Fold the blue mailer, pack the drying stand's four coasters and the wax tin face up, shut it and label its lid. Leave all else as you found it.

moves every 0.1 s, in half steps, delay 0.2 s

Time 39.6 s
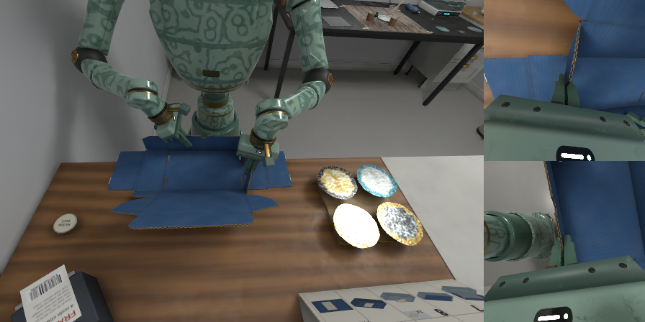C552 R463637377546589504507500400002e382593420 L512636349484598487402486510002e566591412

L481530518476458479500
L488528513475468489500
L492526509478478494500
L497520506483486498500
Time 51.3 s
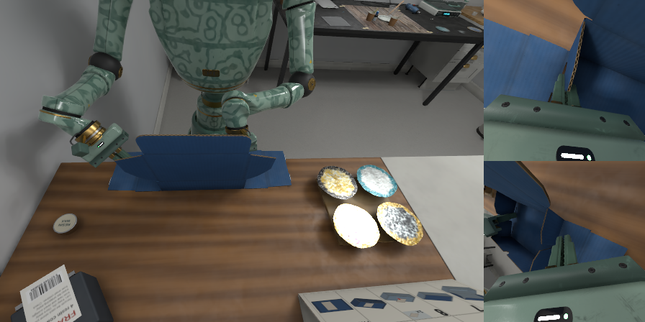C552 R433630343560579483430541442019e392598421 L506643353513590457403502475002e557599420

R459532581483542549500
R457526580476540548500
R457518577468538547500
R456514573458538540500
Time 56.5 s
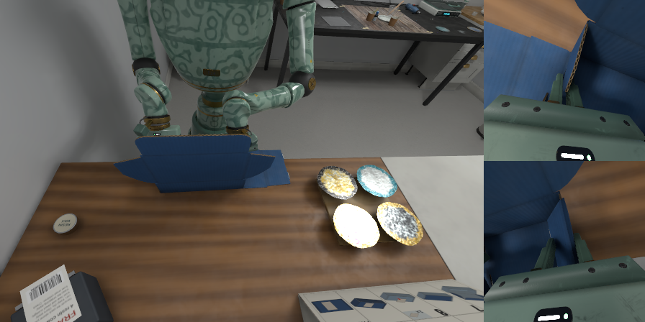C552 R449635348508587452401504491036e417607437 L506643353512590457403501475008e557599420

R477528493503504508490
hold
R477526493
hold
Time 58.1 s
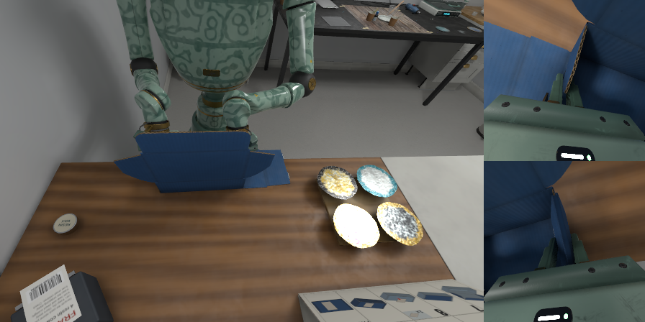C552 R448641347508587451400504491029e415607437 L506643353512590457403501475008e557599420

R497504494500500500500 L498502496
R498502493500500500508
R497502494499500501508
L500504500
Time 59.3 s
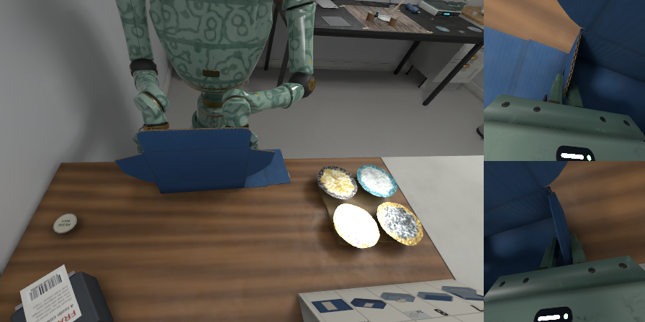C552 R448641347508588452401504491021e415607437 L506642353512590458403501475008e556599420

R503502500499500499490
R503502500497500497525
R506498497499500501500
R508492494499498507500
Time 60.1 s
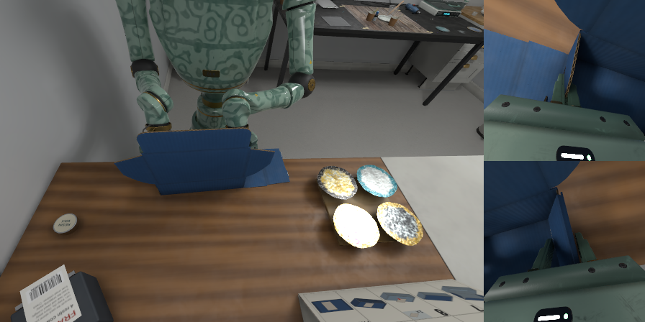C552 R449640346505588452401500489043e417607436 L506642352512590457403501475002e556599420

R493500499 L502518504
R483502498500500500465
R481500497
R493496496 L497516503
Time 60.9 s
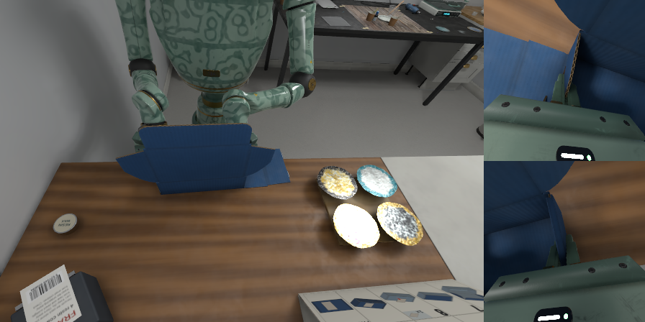C552 R446640346506588453401499487008e415607436 L506642352512588454403500475002e557599421

hold
hold
R497500497500506500508
R497514497
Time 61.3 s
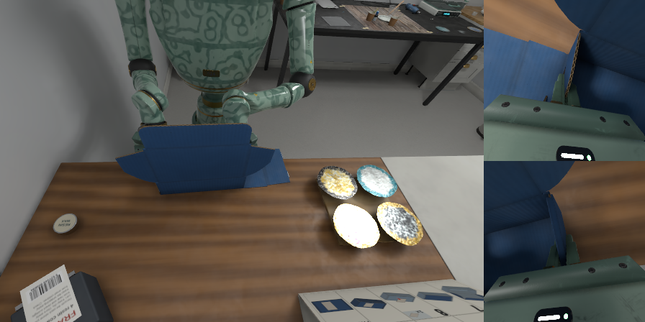C552 R446639346505588453401499487008e415607435 L506642352512588454403500475002e557599421

R497528497
R497538497500504500508
R497550497
R496544499
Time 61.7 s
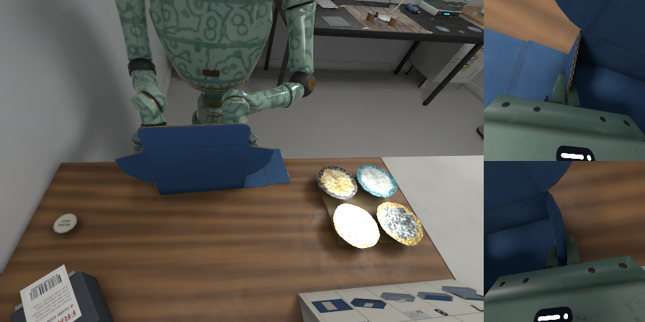C552 R446641345506588452401500488010e414607436 L506642352512588454403500475002e557599421

hold
R496536496497502503500
hold
hold
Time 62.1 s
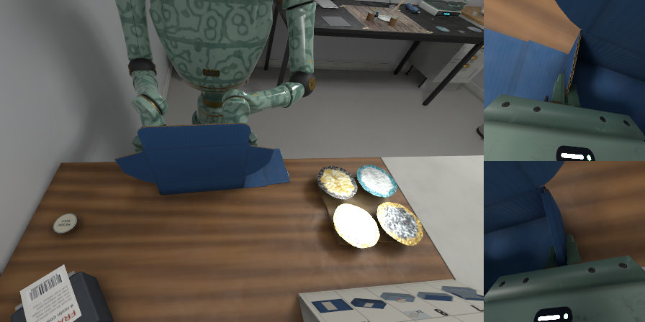C552 R446643346506589454401501488010e415607435 L506642352512588454403500475002e557599421

hold
hold
hold
hold
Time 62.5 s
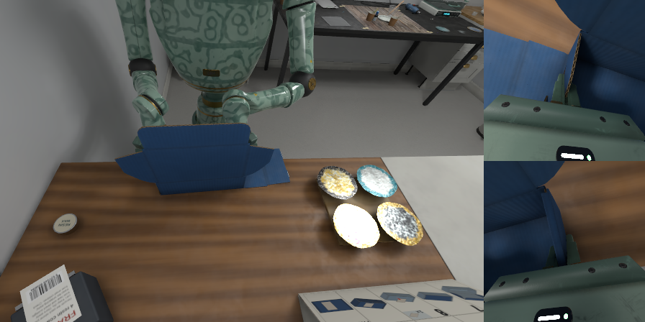C552 R446643346505589454401500488010e415607435 L506642352512588454403500475002e557599421

hold
hold
hold
hold
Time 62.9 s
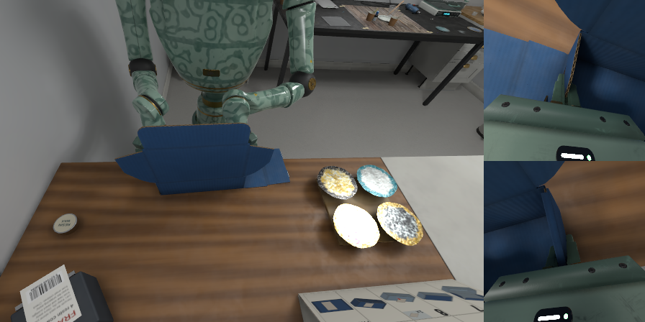C552 R446643346505589455401500488010e415607435 L506642352512588454403500475002e557599421

hold
hold
hold
hold
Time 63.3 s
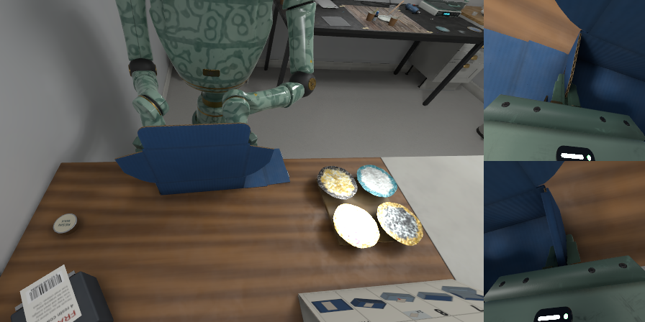C552 R446643346505589455401500488010e415607435 L506642352512588454403500475002e557599421

hold
hold
hold
hold
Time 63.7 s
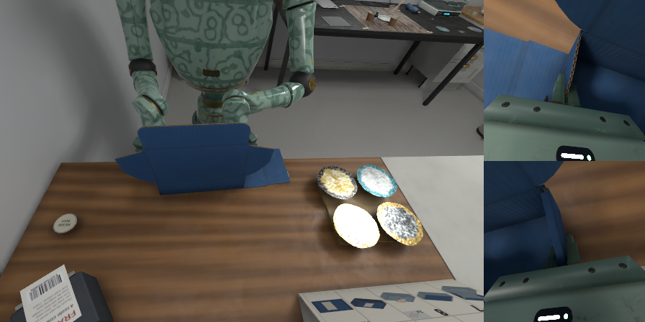C552 R446643346505589455401500488010e415607435 L506643352512588454403500475002e557599421

hold
R497516494494502500490 L500514503508500500514
R497504494 L497512500
R497500494 L487502491501508493500
L471486479491518486520
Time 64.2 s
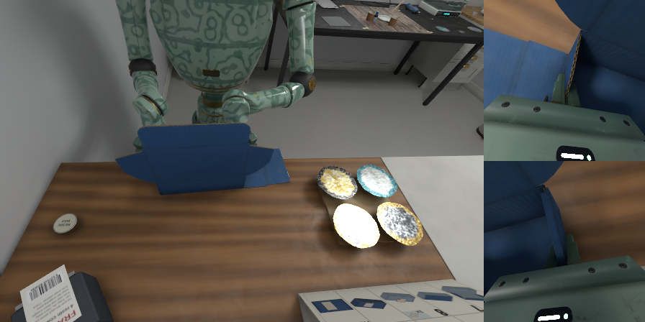C552 R446643346505589455401500488010e415607435 L506643353512588455403501475008e557599421

R500500497494502500500 L453478471491516492500
R501502499 L442476469496510502510e461488465
L444484463499506507500e464484462
L457492458498504509500
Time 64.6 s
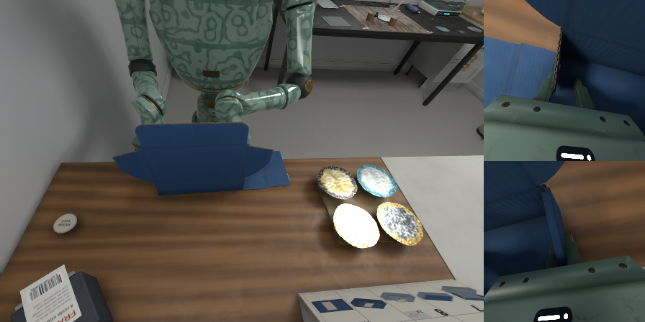C552 R445643345505588454401499489009e415607436 L501641349513586451402506484036e553599417

L473498462499504507500
L489496474499504504494
L504478504
L522454536497502503490
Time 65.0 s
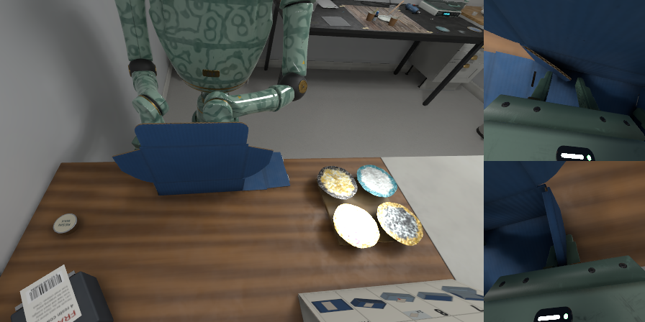C552 R445643345504588453401499489009e415607436 L491638341508586450401501487046e546596410

L543432566492500500500
L561424585486502501500e573518563
L564444587479510514500e617498570
L561476582475520528500e657468580
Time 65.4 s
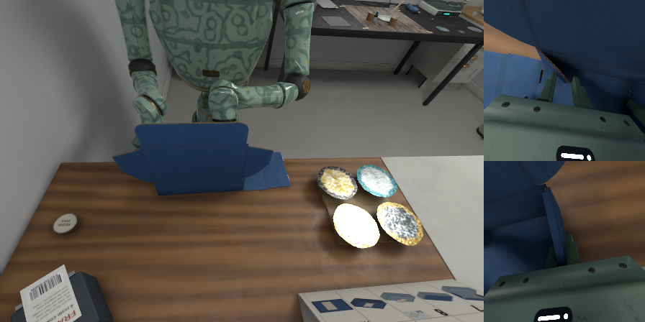C552 R445643345505588453401499489009e415607436 L495630347506585448401499488030e551597415

L562500580473520533500e668442592
L568512580472516528500
L573526577471506520500
L578542575471498511500
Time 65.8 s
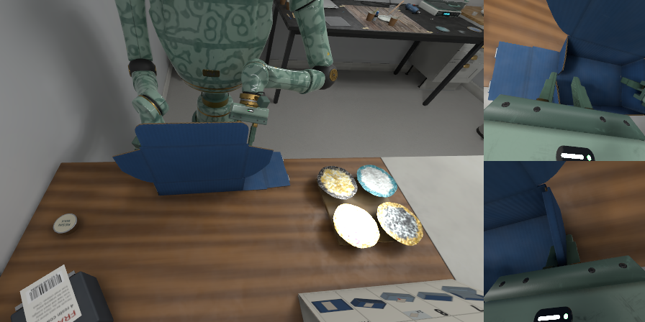C552 R446643345505588453401499489009e415607436 L506622362490576436401485498030e580592431

L579556568473490500500
L577568558474482490500e510490576
L570578544475472477500e474526565
L560580532476466467500e442554558
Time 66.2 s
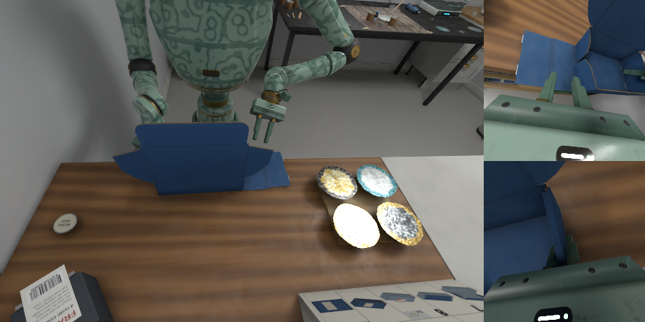C552 R446643345505588453401499489009e415607436 L524630379481559421403474504030e598580452

L548582522475460459500e412572550
L539576511479462457500
L529548480489474471500
L523518453
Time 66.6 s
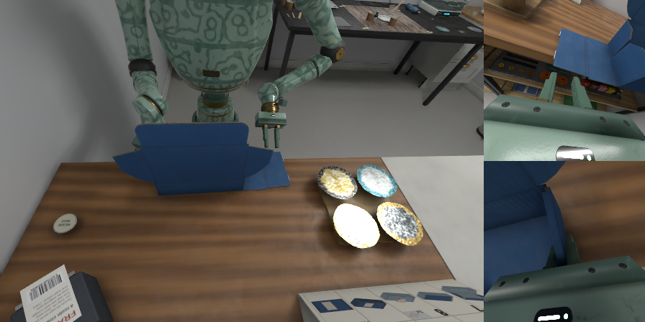C552 R446643345505588453401499489009e415607436 L537647386511544411401494485030e588589464

L517502448
L511492467500500500515
L511446485500500500500
L511406499e544470508
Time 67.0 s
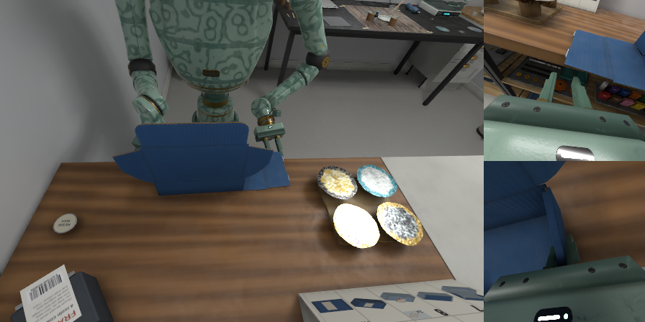C552 R446643345505589454401499489009e415607436 L542653379527537411404506474030e579596463

L507424504
L503468500
hold
hold
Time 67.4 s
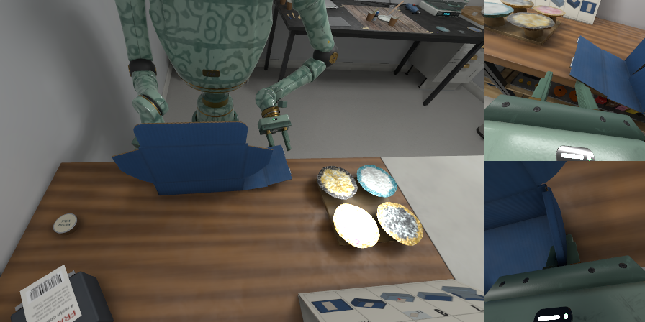C552 R446643345505588454401500489009e415607435 L544641378526537411404505474045e586591463

hold
hold
hold
L500500497
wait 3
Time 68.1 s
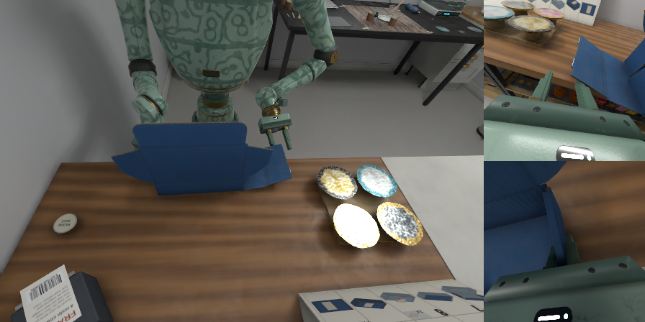C552 R445643345505588454401500490009e415607435 L544639378527537411404506474045e586591463

L482454500503500500510
L464410498504500501517
L445402496509500502500e479516497
L430416491513502504500e455532487
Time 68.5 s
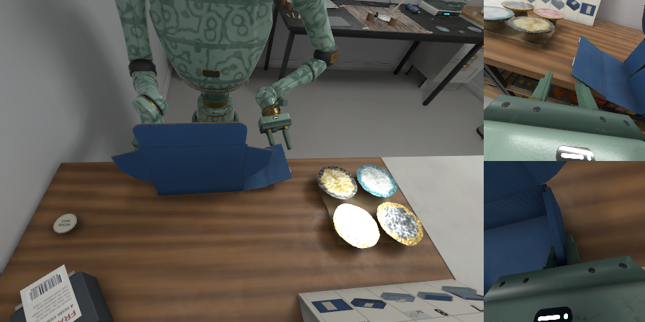C552 R445643345505588454401500490009e415607435 L544639378527537411404506474045e585591463

L417438487520510507500e444540476
L410458483526516513500e439540466
L411480476535520518500e431540457
L420494469542518519500e421538450
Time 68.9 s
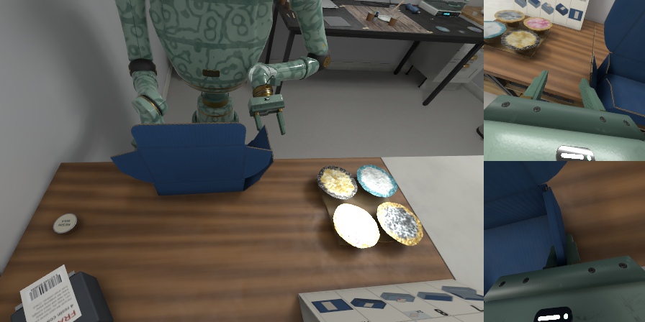C552 R446643345505589454400500490009e415607435 L529619376523547415403506477062e578597461

L449502446546516520500e426530433
L479504422545512519500e432520414
L493504413542504513500e424512405
L490506418537496507500e411504404
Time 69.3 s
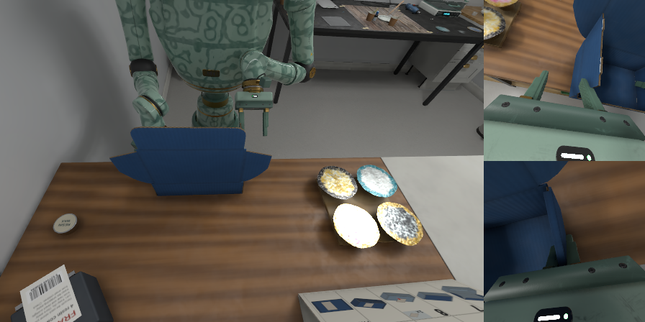C552 R444643345502590456400499493009e416607435 L515617369506571430400499490061e563604451

L481508443528494501500e421500426
L476510473518494498500e444498458
L478518488510494495500e465498479
L478524494506496497500
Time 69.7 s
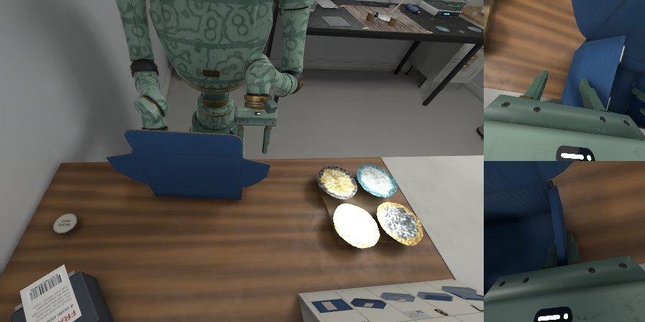C552 R445643345502589455400498493010e417607435 L513617355501585448400496491061e549605433

L481532497504496498500
L486536498504496498496
L490538499
L494538497501500499492
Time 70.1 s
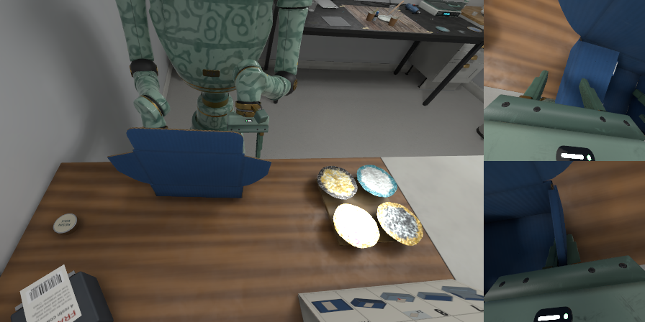C552 R445643345502589454400498492010e416607435 L508622352504589455401499489061e543605430

L499542499
L500552500
L501558501
L504546498500498497494
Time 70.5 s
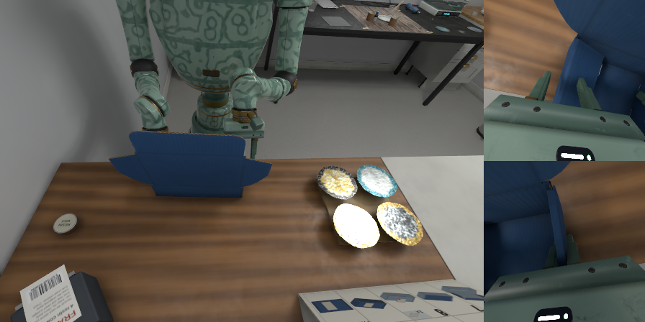C552 R445643345501590456400498492010e417606434 L507627352504589455401498488052e544605430

L507542501497498497500
L507540501496500499480e526498504
L507526498494500497500e526496501
L515514495496498496473e518496500
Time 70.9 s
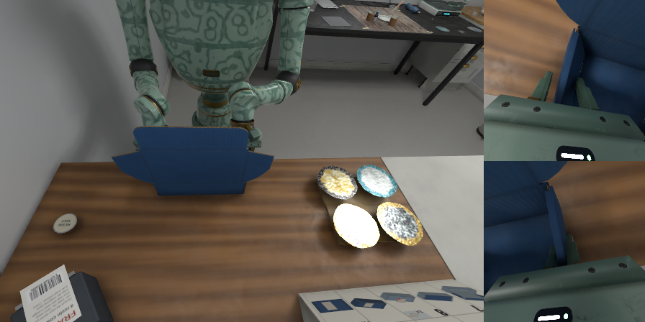C552 R446643345504589454400499490009e416607435 L506637352505589456401499488046e547605431

L520506496e511498502
L515504498
hold
hold
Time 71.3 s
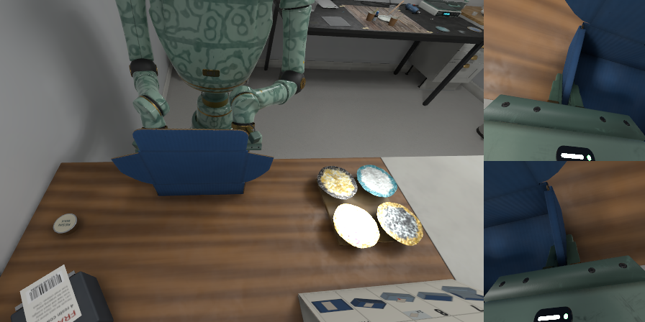C552 R446643345504589455400499490009e416607435 L507639352504588452401498489009e551604432

hold
L511518497501496499508
L511534497
L511548497
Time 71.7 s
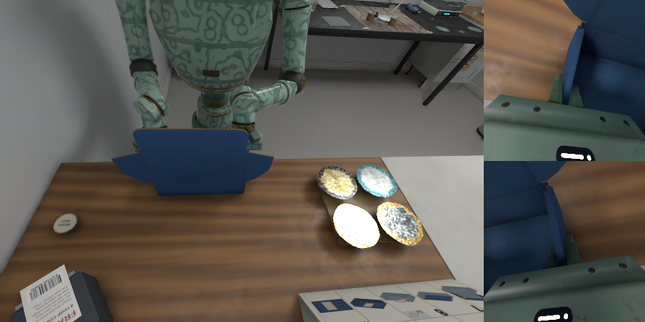C552 R446643345504589455400499490009e416607435 L507639352504588452400499490009e552604432

L511548499500496497508
L511544499
L511542499
hold
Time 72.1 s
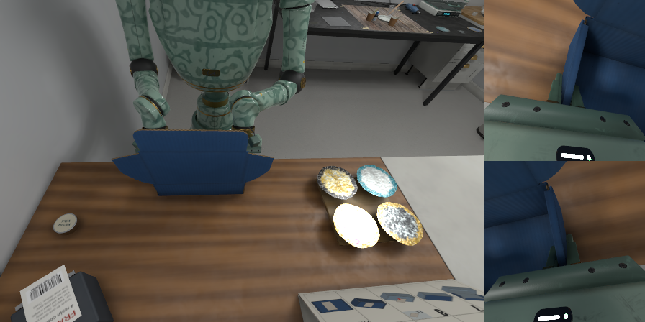C552 R446643346503589455400499491009e416606435 L507642351504589454401499490010e551604431

hold
L511522497494496497490
R500502494 L512506495
R502500480 L513502482
R501502466493494499500 L512504468494494497500
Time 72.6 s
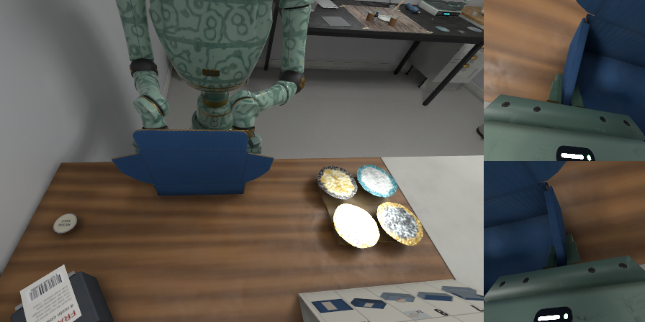C552 R446643346503590456400499491009e416607435 L507642352503589455401498490010e551604431

R501502457 L512504460
R501504457496494499526 L511506461497494497526
R499504472 L511506472
Le507496493
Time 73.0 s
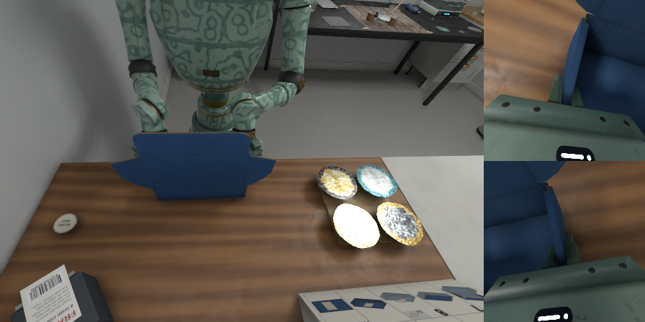C552 R447643340504589454401499489009e417606430 L508642347504589454401499489009e550604429

hold
hold
hold
R496476513e491504510 L502478513
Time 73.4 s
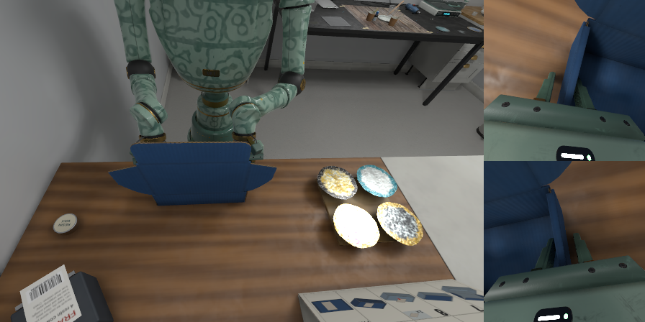C552 R447642337505588453401499488035e416605428 L509642344506588454401500487035e550603426

R494442524499498499540 L501444523497498500513
R495402512493502493540 L500400500488496508500
R491378489488506489540 L510374468481494515500e498492482
R470380465482508487500 L532368453477492522500e513488474
